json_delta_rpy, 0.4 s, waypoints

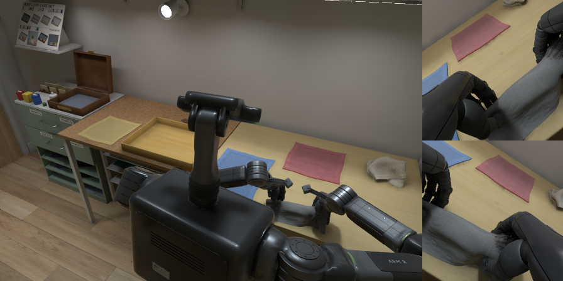R 501 -175 793, -5 20 -98, 98 21 0, 20, tips 15 28 124, 21 63 125, 4 62 125, -12 58 122, -27 60 109. L 489 -41 794, -1 -20 -98, -100 4 0, 16, tips 15 -32 123, 21 -62 125, 4 -64 125, -13 -59 122, -28 -61 109. Base. Camera -337 -272 1602, 71 46 -54, 54 -84 -1

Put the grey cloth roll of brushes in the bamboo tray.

{"right": {"position": {"x": 0.4, "y": 0.1, "z": 13.4}, "grip": 0.00, "thumb": {"thumb_x": 1.0, "thumb_y": 5.5, "thumb_z": -0.7}, "index": {"index_x": 0.1, "index_y": -5.1, "index_z": -0.9}, "middle": {"middle_x": 0.0, "middle_y": -2.0, "middle_z": -0.5}, "ring": {"ring_x": 0.0, "ring_y": -2.1, "ring_z": 0.0}, "little": {"little_x": 0.0, "little_y": -2.5, "little_z": 0.0}}, "left": {"position": {"x": 0.8, "y": -0.3, "z": 13.0}, "thumb": {"thumb_x": -0.1, "thumb_y": 0.1, "thumb_z": 0.0}, "index": {"index_x": 0.0, "index_y": -0.5, "index_z": -0.1}, "middle": {"middle_x": 0.0, "middle_y": -0.6, "middle_z": -0.1}, "ring": {"ring_x": 0.0, "ring_y": 1.0, "ring_z": 0.0}, "little": {"little_x": 0.1, "little_y": 0.1, "little_z": 0.0}}}
